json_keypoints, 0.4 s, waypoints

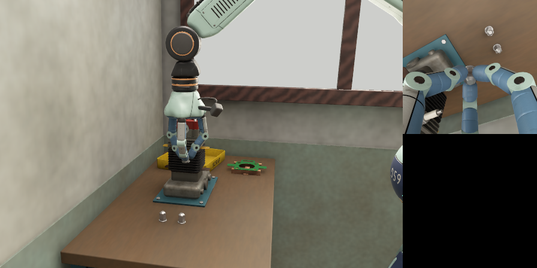R 577 -27 155, -1 -1 -100, 93 37 -2, 8, tips 0 -11 146, 10 6 146, -11 7 146. Base. Camera 520 792 411, 2 -97 -25, -100 -3 1
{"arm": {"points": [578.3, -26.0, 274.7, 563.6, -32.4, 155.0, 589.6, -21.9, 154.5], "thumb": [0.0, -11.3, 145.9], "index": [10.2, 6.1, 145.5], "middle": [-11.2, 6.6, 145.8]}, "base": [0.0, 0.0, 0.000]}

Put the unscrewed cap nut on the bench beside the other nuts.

{"arm": {"points": [578.0, -26.8, 185.5, 567.5, -30.6, 65.6, 586.3, -23.8, 65.4], "thumb": [0.0, 0.4, 140.0], "index": [-3.6, -1.9, 136.8], "middle": [3.8, -2.3, 136.8]}}
